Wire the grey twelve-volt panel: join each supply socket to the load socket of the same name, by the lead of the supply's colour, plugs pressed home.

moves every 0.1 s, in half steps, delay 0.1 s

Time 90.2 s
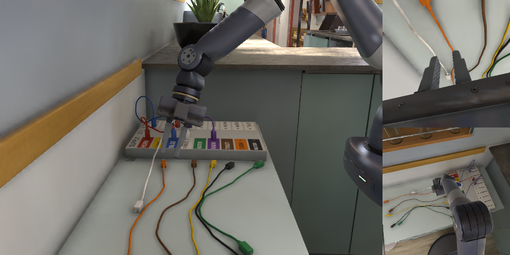C516 R484578459473589463596527494023e560467473

R478510439452504494500
R477510441453502492500
R479510443453502490500
R482508451455502490500
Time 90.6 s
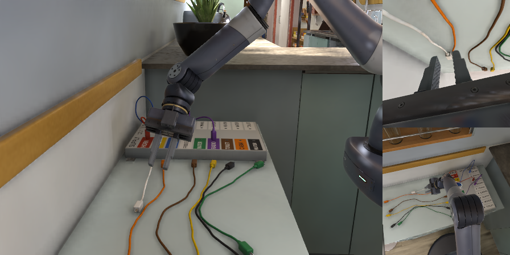C516 R479581445476572435597518484023e551478475

R487506462455500488500
R491502473461498489500
R494500483471498492500
R499500490482500496500
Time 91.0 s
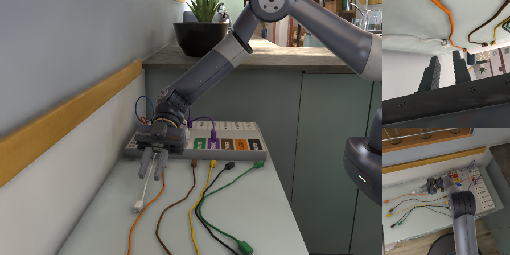C516 R475582437481550416598504480023e544491477

hold
hold
hold
R499500494500498500500
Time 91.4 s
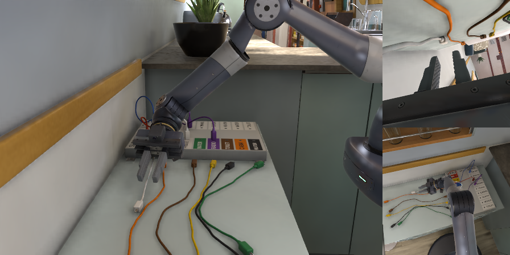C516 R475582435482544412598500480023e542495478

R496500483500496500500
R494502471500494500500
R491506463500494502500
R489512458500494502500
